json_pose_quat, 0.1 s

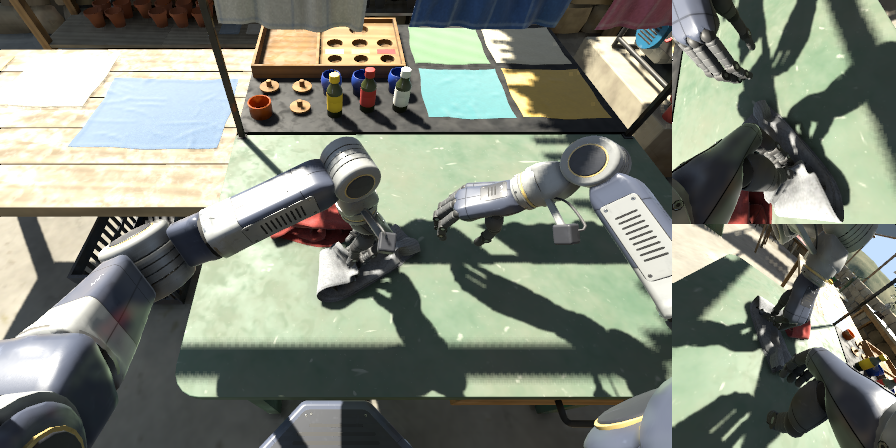R 446 -238 873, 0 0 -100, 26 97 1, 50, tips 15 14 125, 21 79 125, 4 79 125, -12 80 122, -28 82 109. L 413 -37 840, -18 40 -90, -36 82 44, 0, tips 14 -41 125, 22 -53 126, 4 -53 126, -13 -47 121, -28 -49 109. Base. Head 0 55. Camera 106 -1 1401, 57 0 -82, 0 -100 0
{"right": {"position": [0.446, -0.238, 0.873], "rotation": [0.001, 0.130, 0.992, 0.003], "gripper": 0.050, "thumb": [0.015, 0.014, 0.125], "index": [0.021, 0.079, 0.125], "middle": [0.004, 0.079, 0.125], "ring": [-0.012, 0.080, 0.122], "little": [-0.028, 0.082, 0.109]}, "left": {"position": [0.413, -0.037, 0.840], "rotation": [0.050, 0.201, -0.954, -0.218], "gripper": 0.000, "thumb": [0.014, -0.041, 0.125], "index": [0.022, -0.053, 0.126], "middle": [0.004, -0.053, 0.126], "ring": [-0.013, -0.047, 0.121], "little": [-0.028, -0.049, 0.109]}, "base": [0.000, 0.000, 0.000], "head": [0.000, 0.958]}

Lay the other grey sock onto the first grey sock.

{"left": {"position": [0.413, -0.039, 0.836], "thumb": [0.019, -0.079, 0.105], "index": [0.019, -0.030, 0.115], "middle": [0.004, -0.042, 0.120]}}
